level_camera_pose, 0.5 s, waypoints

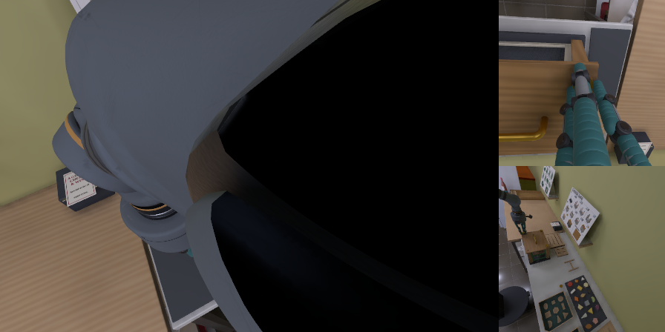R -121 457 142, 0 100 -1, -29 0 -96, 25. Base. Camera 670, -7 82 56, 100 9 0
R470614286500600499471500404025 B500500500

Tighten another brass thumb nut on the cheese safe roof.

R470614285500600500437500422000
